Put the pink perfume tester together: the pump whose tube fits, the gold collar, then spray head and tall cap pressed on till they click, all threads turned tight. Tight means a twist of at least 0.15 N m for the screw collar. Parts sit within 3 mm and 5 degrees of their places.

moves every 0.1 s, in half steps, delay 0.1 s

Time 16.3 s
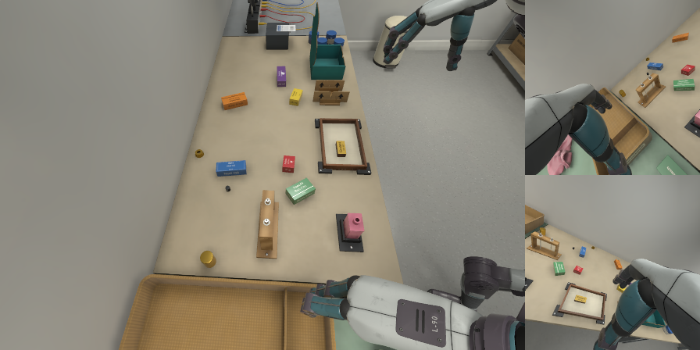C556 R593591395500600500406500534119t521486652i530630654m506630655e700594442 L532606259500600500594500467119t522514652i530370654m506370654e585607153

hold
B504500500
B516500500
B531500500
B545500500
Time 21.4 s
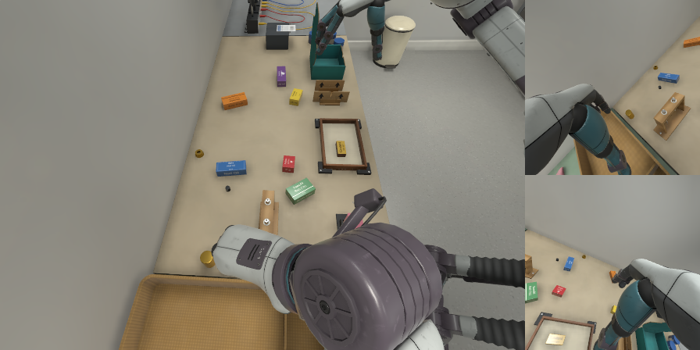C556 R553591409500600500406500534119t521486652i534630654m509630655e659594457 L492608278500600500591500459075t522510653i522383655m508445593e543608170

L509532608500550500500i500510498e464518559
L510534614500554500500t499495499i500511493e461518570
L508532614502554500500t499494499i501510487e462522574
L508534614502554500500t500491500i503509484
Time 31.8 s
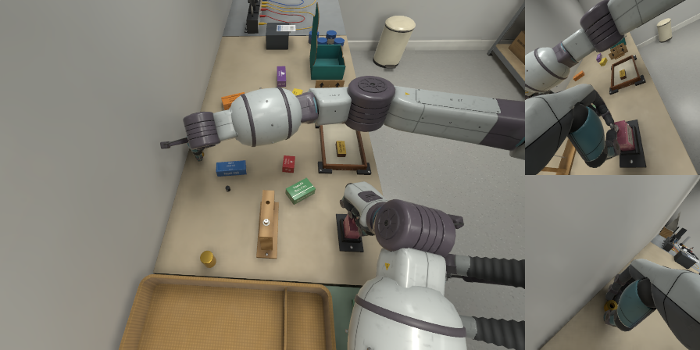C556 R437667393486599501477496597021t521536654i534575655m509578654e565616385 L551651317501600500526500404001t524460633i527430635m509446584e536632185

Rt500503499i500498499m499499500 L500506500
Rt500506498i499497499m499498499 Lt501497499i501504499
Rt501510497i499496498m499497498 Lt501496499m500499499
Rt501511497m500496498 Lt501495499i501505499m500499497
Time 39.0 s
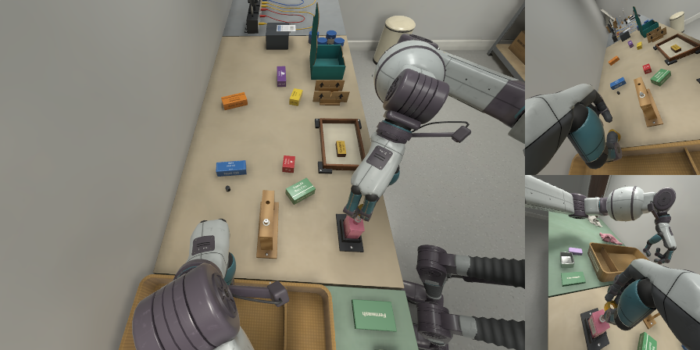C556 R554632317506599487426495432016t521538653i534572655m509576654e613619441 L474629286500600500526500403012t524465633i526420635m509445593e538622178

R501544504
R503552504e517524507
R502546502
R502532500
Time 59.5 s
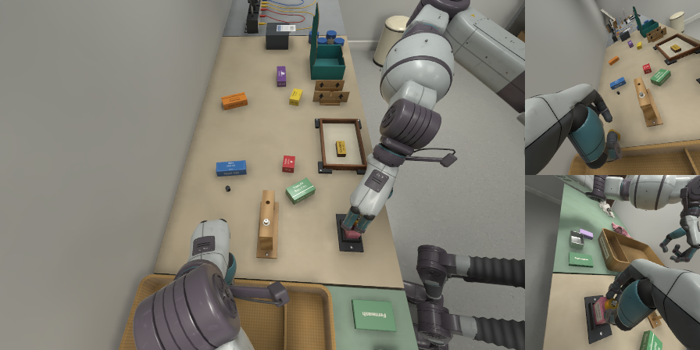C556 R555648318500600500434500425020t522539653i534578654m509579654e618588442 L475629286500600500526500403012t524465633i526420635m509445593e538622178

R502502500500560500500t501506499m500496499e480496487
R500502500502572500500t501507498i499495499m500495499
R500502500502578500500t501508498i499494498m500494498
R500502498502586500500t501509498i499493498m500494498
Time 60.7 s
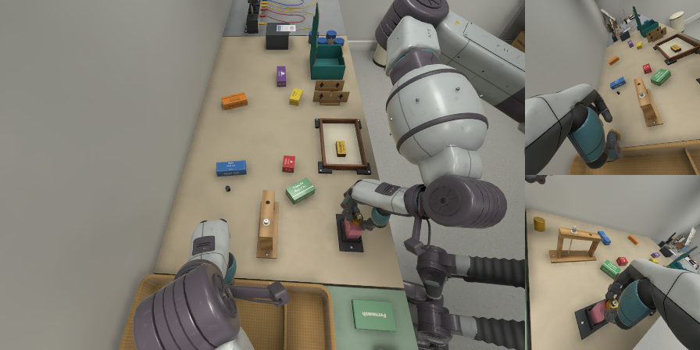C556 R555648317499600498450501586016t522540653i534576654m508577654e581574405 L474629286500600500526500403012t524465633i526420635m509445593e538622178

R500504500502612498500i499496499e479462439
R502504502502616498500t500508498m500498499e486486466
R500504502501616496500t500507498
R498504502499616496500e499512506
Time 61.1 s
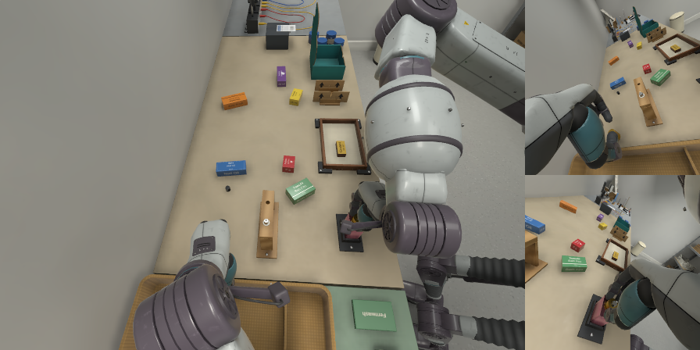C556 R555648317498600500530501595017t522539653i534576654m508577654e577568393 L475629286500600500526500403012t524465633i526420635m509445593e538622178

R500504502497618496500
R500504502498618498500t502510497e521506541
R500504502498616498500t502511497i499496499m500496499
R500504502498614498500t503512497e538518568
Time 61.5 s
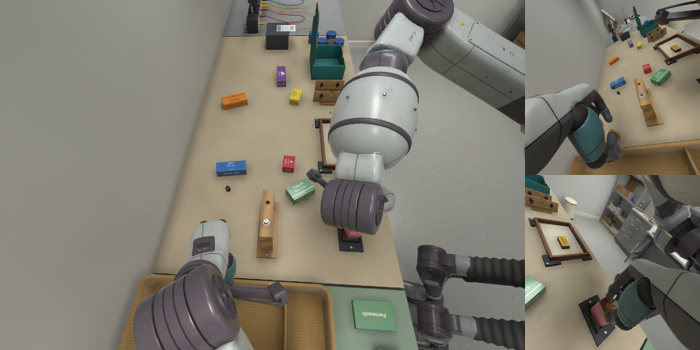C556 R554648318499600500592501539017t521539653i533576654m509577654e579569397 L474629286500600500526500403012t524465633i526420635m509445593e538622178

R500504502498614498500t503512497i499494499m500495499
R498504502496616499500m500495498
R501504504496618501500i499494498e578496586
R501504504496618501500t502511497i499495498
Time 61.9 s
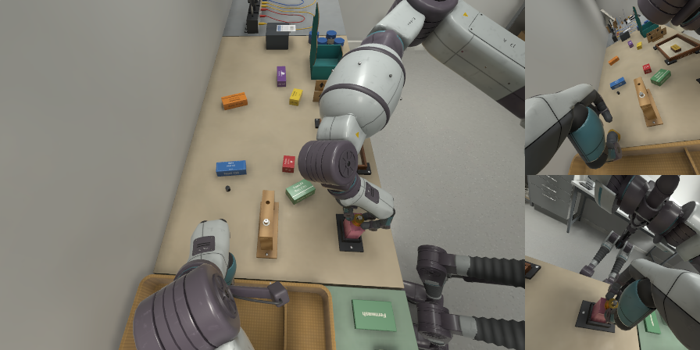C556 R554648318499600502590501457017t521539653i534575655m509577654e589571412 L474629286500600500526500403012t524465633i526420635m509445593e538622178

R501504504496618501500i499496498m500496499e598462572
R501504504496614501500t502510497i499496499
R501502504496602503500t502512497
R501502504498588502500t502512497i499494499m500494499
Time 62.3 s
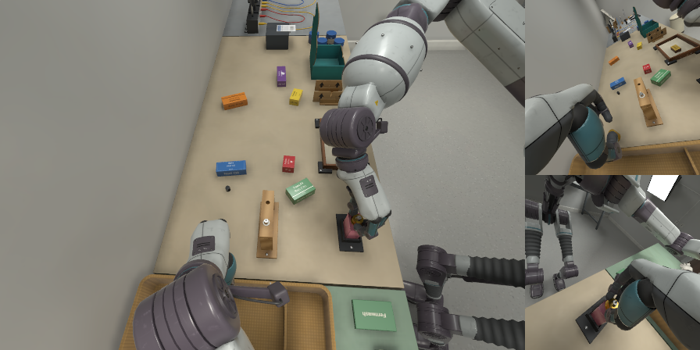C556 R555648318501600502526501404017t521540653i534576654m508577654e607562426 L475629286500600500526500403012t524465633i526420635m509445593e538622178

R501502504498576502500i499493498m500494498
R500502502498562502500m500494498e545426480
R500502502500546502500t502509498i499494498m500495498e527464491
R500502502500526502500t502508498
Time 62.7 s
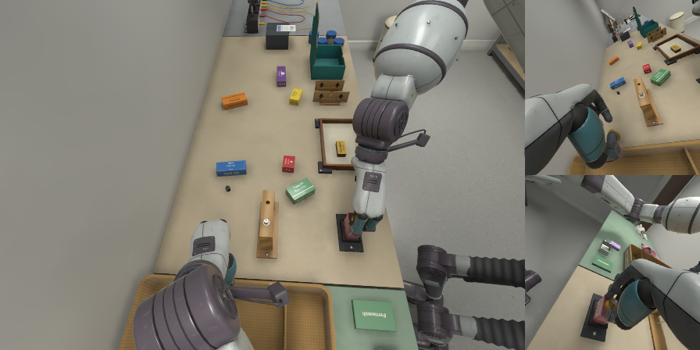C556 R555648318501600500470500405016t521540653i534576655m509578654e620546425 L475629286500600500526500403012t524465633i526420635m509445593e538622178

Ri499495499e506496501
Rt501507498m500496499
hold
Rt501505499i499496499m500497499
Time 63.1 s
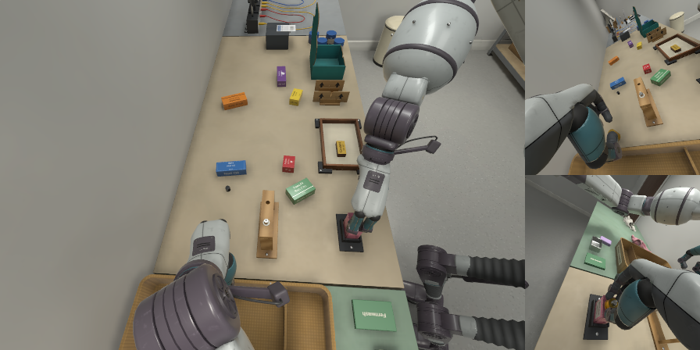C556 R555648318500600500459500409017t522540653i534576655m509578654e622544425 L475629286500600500526500403012t524465633i526420635m509445593e538622178

R498500502t500502500i500499500m500499500
Rt500499500i500501500m500500499e500512510
R500500502m500501500
R500500502500496500500t500499500i500501500e496524515
R498500500500480500500t500499500i500501500m500501500e487556529
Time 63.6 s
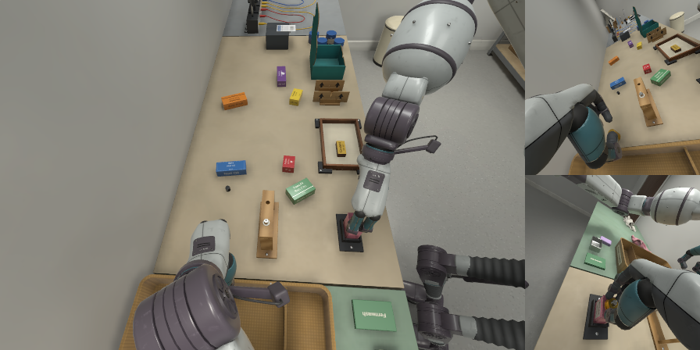C556 R555648318500600500459500409019t522539653i535578655m509580654e622546426 L475629286500600500526500403012t524465633i526420635m509445593e538622178

R498502500500462500500t500497500i500503500m500503500e472594539
R498502500500440498500t500493500i499508500m500507500
R498502500500424498500t500493500i499508499m500507500
R498502498500410498500i499505500
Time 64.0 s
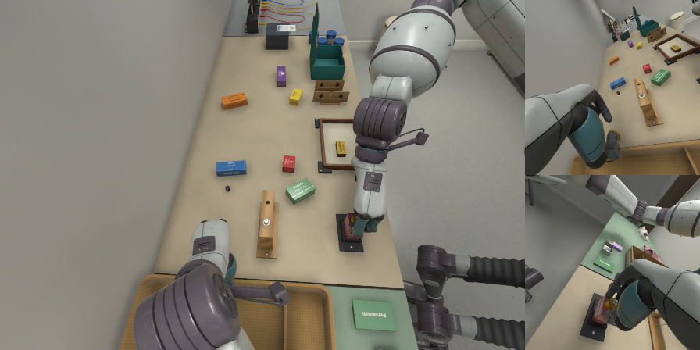C556 R555648318500600501485501401026t521536653i534581655m509583655e616563433 L475629286500600500526500403012t524465633i526420635m509445593e538622178

R499500496500398498500i500501500m500501500
R499500494500388498500t500499500m500498500e407548443
R499500494500386498500
R497500496502386500500
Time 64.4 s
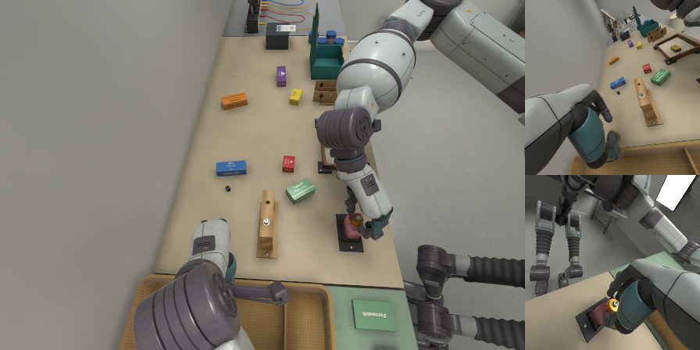C556 R555648318499600500555500417035t521531653i534586655m509587655e600579427 L475629286500600500526500403012t524465633i526420635m509445593e538622178

R499500496502386500500e416508411
R501500496504386499500
R501500496504386499500e437494416
R499500496504400499500e456466424
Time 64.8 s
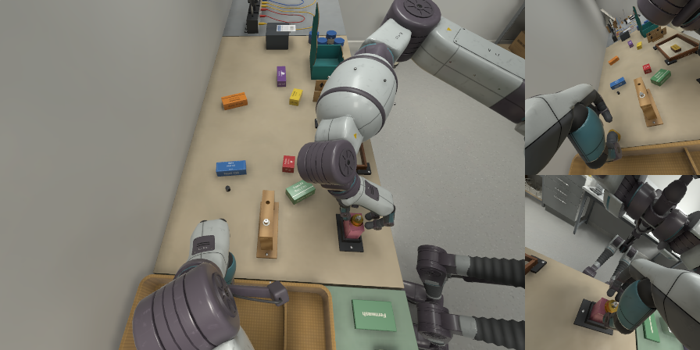C556 R555648318499600498599500486035t521531653i534586655m509585655e583582411 L474629286500600500526500403012t524465633i526420635m509445593e538621178

R497500496504426501500e479434439
R500498498504454501500
R504498499502480502500
hold
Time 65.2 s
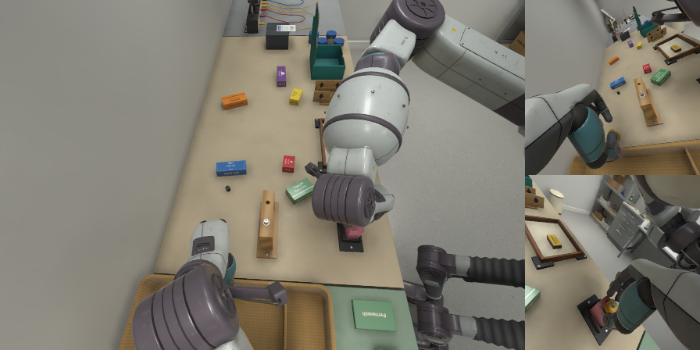C556 R554648318500600499591500542035t521531653i534586655m509585655e577575399 L475629286500600500526500403012t524465633i526420635m509445593e538622178

R498500502502500500500
hold
R500500498500500500500
Rt500503500i500496500m500497500
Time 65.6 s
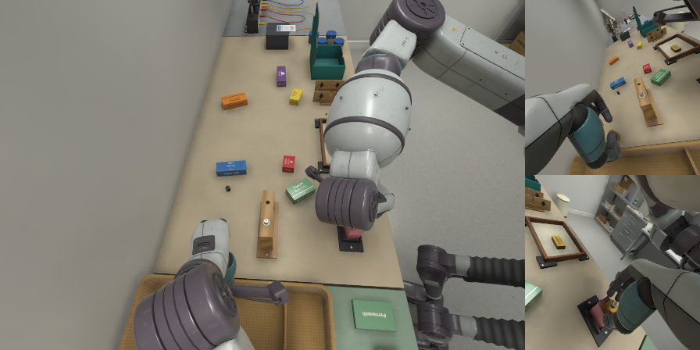C556 R555648318500600500590500544035t521531653i534586655m509585655e577574398 L474629286500600500526500403012t524465633i526420635m509445593e538622178

Rt500506500i500492500m500493500
R498500500t500509500i500494500m500490500
Rt500504500i500494500m500495500
Rt500499500i500497500
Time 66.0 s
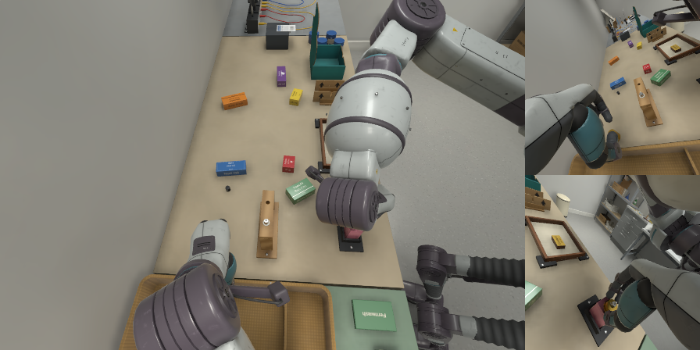C556 R554648318500600500590500544023t521536653i534580655m509579655e577574398 L475629286500600500526500403012t524465633i526420635m509445593e538622178

Rt501506498i499496498m500498498
Rt502517495i498492497m500493497
Rt502518495m500493497
Rt502518495i499492498m500492497
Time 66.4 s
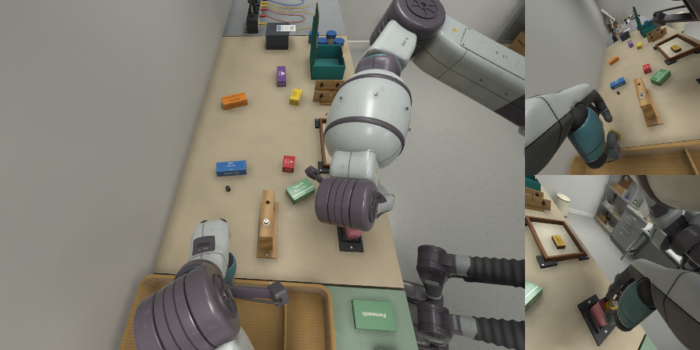C556 R554648317500600500590500544017t522538653i533576654m509576654e577574398 L475629286500600500526500403012t524465633i526420635m509445593e538622178

Rt502520493i499490497m500491496
Ri499489497m499490496
Rt501519494
hold
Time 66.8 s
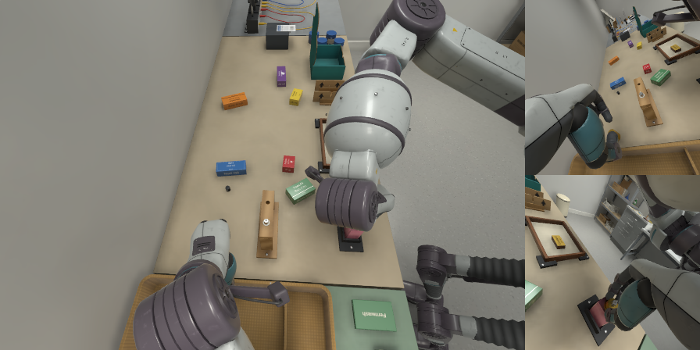C556 R554648317500600500590500544015t522540652i534576654m509576654e577574398 L475629286500600500526500403012t524465633i526420635m509445593e538622178

Rt501518495i498490497m500491497
R500502500500508500500t502517495i498491497
R500508500500522500500t502517495i498492497m500492497e505498507
R500512502500546500500e514500522
